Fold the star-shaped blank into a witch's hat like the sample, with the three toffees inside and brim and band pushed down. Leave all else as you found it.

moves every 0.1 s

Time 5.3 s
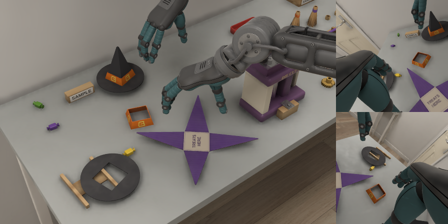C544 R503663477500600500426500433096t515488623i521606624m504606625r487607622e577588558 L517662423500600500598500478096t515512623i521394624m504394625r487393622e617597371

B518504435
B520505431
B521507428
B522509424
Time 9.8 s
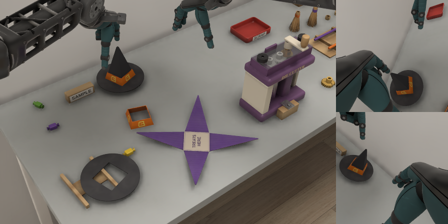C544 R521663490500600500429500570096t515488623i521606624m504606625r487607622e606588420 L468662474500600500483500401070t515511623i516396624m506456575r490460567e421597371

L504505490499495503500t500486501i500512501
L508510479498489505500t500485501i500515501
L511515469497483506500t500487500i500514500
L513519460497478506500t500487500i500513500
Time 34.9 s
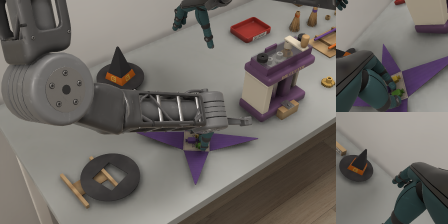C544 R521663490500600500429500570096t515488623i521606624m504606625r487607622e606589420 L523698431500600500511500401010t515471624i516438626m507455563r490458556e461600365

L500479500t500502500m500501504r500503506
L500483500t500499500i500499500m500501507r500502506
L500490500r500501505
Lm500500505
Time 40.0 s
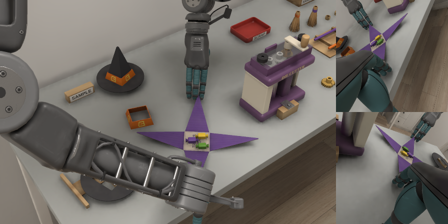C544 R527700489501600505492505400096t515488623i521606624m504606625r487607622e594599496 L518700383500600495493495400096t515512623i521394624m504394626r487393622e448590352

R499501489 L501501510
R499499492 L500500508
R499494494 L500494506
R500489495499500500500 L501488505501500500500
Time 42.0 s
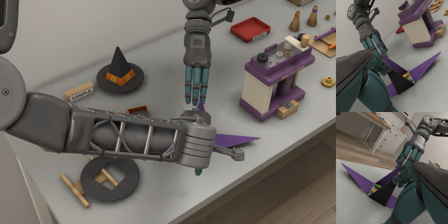C544 R524683459498597476492476403096t515488623i521606624m504606625r487607622e600598491 L520682413502597524493524403096t515512623i521395624m504394625r488393622e443592354

R499503486494500500500 L501503515506500499500
R499503487495500500500 L501503513506500500500
R499503489496500500500 L501503510504500500500
R500502492498500500500 L501503508
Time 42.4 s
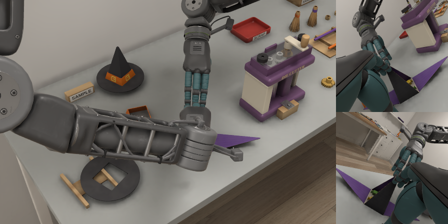C544 R524684454498595469492469405096t515488623i521606624m504606625r487607622e599600489 L521683418502595531493531405096t515512623i521394624m504394625r487393622e444595357

R500501496
hold
R500501498
Li501497499
Ri500503499 L499500502500500500500i501496499
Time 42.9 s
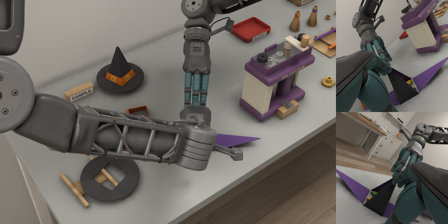C544 R524684453498595469492469405096t515488623i521604625m504606625r487607622e598600489 L521683418503595531493531405096t515512623i521397625m504394625r488393622e445595357

hold
Ri500504499 L499501503i501495498
L500501504i501494497
Ri501505498 Li501493497
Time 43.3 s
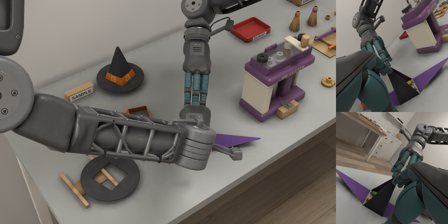C544 R524684454498595469492469405096t515488623i521603625m504606625r487607622e598600489 L521683419503595531493531405096t515512623i521399626m504394625r488393622e444595358

Li501491496
Ri500506497 Li501490496
Li501489495
Ri500504499 Li501488495
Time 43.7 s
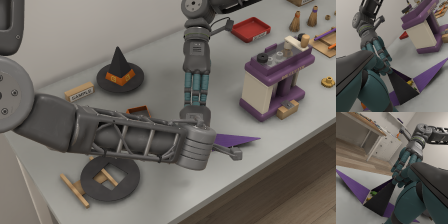C544 R524684453498595469492469405096t515488623i521604624m504606625r487607622e598600489 L521683419503595531493531405096t515512623i521399626m504394625r488393622e444595358

Ri500500501 Li501487495
Ri500499501
R500501502i500501499 L499500501i501487494
R501501507 L499500496
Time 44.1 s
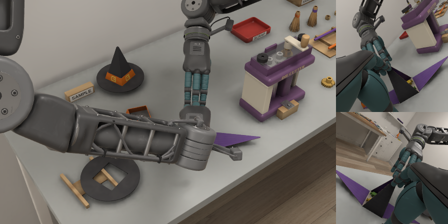C544 R524684454498595469492469405096t515488623i521600625m504606625r487607622e598600489 L520683419503595531493531405096t515512623i522391623m504394625r488393622e444595358

R501501516 L498500486
R503501527 L498501473i500499499
R503504536i500502500 L497503465i499503501
R503508541 L498507460i499504501
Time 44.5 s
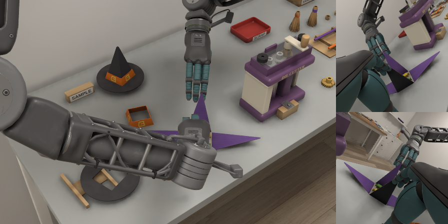C544 R525685464498595469492469405096t515488623i521605624m504606625r487607622e598599492 L520684409503595531493531405096t515512623i521392623m504394625r488393622e443593356

R503510543500499500500 L496511458500501500500
R504509542501498499500 L493512457500502499500
R506499534501497498500 L485510462499507498500
R508482521502497497500 L473504473499515496500
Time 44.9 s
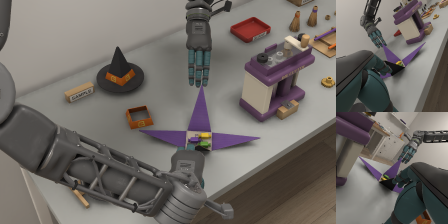C544 R528686482500595470494470405096t515488623i521605624m504606625r487607622e593599497 L515688390507595530486531406096t515512623i520398625m504394625r488393622e441592354

R509469504502501496500 L461498490498522496500i501496499
R510462484501509496500 L455492509497528497500
R511463469500518497500 L455490524497531498500
R511471460500526499500 L458491536498531501500
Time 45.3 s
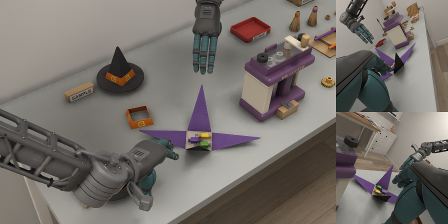C544 R532671474500596472476472407096t515488623i521605624m504606625r487607622e607591497 L497685395521596520450528418096t516512623i521395624m504394625r488393622e412585361

R511480456500531501500 L462494544499530503500
R513489455500533501500 L466497547499529504500
R515496457501533501500 L467500548499528506500
R518502458502534501500 L470503549498529507500
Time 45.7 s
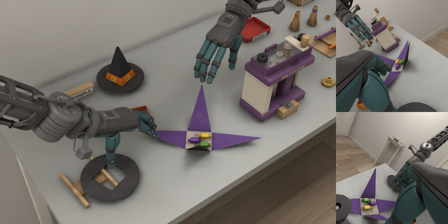C544 R536667456486596477436474428096t515488623i521605624m504606625r487607622e627578486 L482684415519598510418521446096t516512623i521395624m504394625r488393622e396579372

R523508459503534500500 L473506547498530508500
R528514462504533498500 L474509546498530510500
R528516467504529496500 L476512539499527511500
R527517475504523495500e505492493 L482511528499521509500e500514529
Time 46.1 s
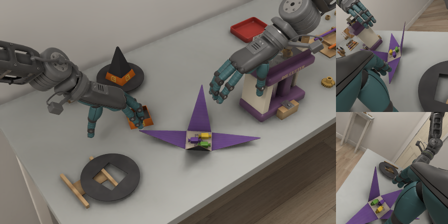C544 R548673441482598490410480462096t515488623i521605624m504606625r487607622e636567477 L471688433507600503402507484096t516512623i521395624m504394625r488393622e394583383

R524516482504518495500e500499501 L487511518498517508500
R523517486503517495500 L489510517499515507500
R531521483502518493500 L492509513499513506500
R539528482502519491500 L493508510499510506500
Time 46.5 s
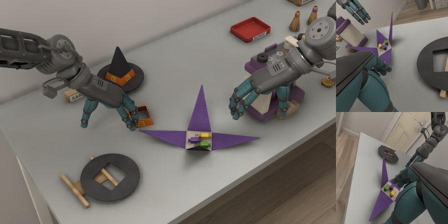C544 R560681434490599498401490487096t515488623i521605624m504606625r487607622e636567474 L466693439497600500400497505096t516512623i521395624m504394625r488393622e395588392

R542531486502518489500 L496506506499506504500
R540530491501515489500
R531523495501510491500
R521516497500506494500
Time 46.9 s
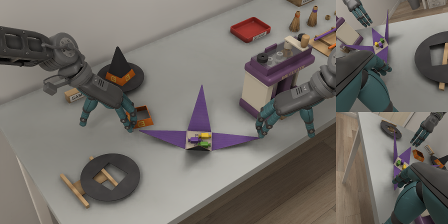C544 R576692430503600500400503506096t515488623i521605624m504606625r487607622e636570467 L466694440495600500400495509096t516512623i521395624m504394625r488393622e396590395

R511508499500503497500
hold
R500500500
hold
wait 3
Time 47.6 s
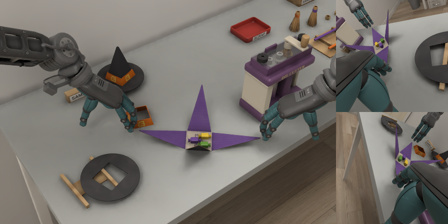C544 R578694430505600500400505508096t515488623i521605624m504606625r487607622e636570466 L466694440495600500400495508096t516512623i521395624m504394625r488393622e396590395

R501505501 L501504500
R502510502 L502509501
R502514503500501500500 L505514502
R501515503 L508515502501501500500
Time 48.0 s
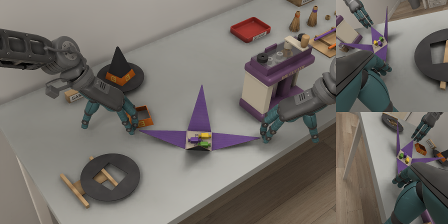C544 R578697431505600500400505508096t515488623i521605624m504606625r487607622e635573465 L467697441495600500400495508096t516512623i521395624m504394625r488393622e398592396

R495510502 L511510500
R491504501 L512504499
R489501501 L510501499
R492500501 L507499499
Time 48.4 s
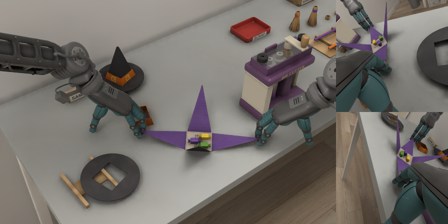C544 R575700432505600500401505509096t515488623i521605624m504606625r487607622e633575464 L471700441495600501401495509096t516512623i521395624m504394625r488393622e401595397

R494495501 L505494500
R495489500500500501500 L505488500
R495485501500500502500i499501500m500501500 L505485500500500499500
R494484501500500502500 L506484499499500497500i499499499m500499500
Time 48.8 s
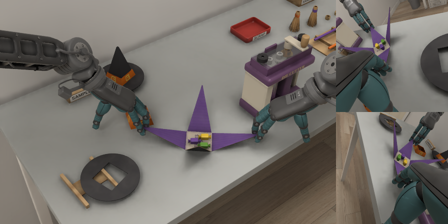C544 R573696432504600499400504509096t515488623i521605624m504606625r487607622e635573464 L473696440496600501401495509096t516512623i522395624m504394625r488393622e400594396

R492484501500500502500 L508484500499500497500
R490484501501500502500m501501500 L510484500500500498500
R488484501501500502500 L512484499500500498500i499497499m501499500
R486484500500500502500 L514483498i499495498
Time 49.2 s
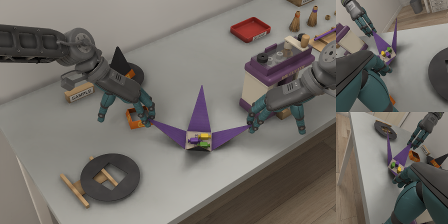C544 R569689432501600500400501509096t515488623i521606624m504606626r487607622e636570466 L478689440499600500400499509096t516512623i521397625m503394625r488393622e399592395

R484486502500500503500 L516485499500500497500m501498500
R483488502500500505500m501501499 L518487499500500495500i499496498
R482491501501500507500 L518491498499500494500
R481493501501500508500 L519493498499500493500i501497499m500501500e502503504
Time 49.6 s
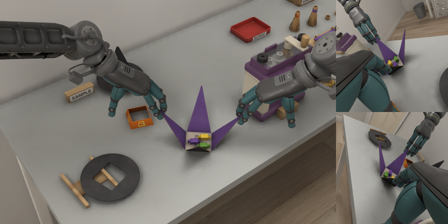C544 R561684433494600501401494509096t515488623i521606624m504607625r487607622e636569466 L485683439505600500401505509096t516512623i520396625m504393625r488393622e400593394

R480495501500500508500 L520495498499500492500i501498499
R480497502500500508500m499499501 L519497499499500491500
R482499501501500508500 L519499499499500491500
R483500502501500508500 L518500498500500492500
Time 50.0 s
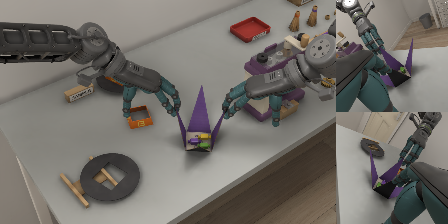C544 R553683434482598502402482508096t515488623i521606624m504606625r487607622e635573466 L494682439518598498402518509096t516512623i521398625m504394625r488393622e402595396

R483501501500500507500 L517501499500500493500
R485502501500500507500 L516502499499500493500
R486503501500500506500 L514503499499500494500
R487504501500500505500 L513504499500500495500
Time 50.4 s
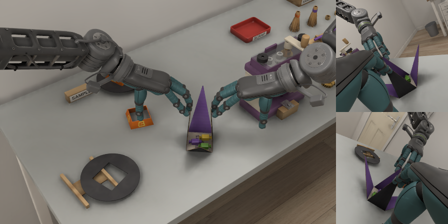C544 R545683434473596502404473508096t515488623i521606624m504606626r487607622e632577467 L501682438527596497404528509096t516512623i521398625m504394625r488393622e406598396

R489503501501500504500 L510503499500500496500
R492502501 L507502499
L504501499
hold
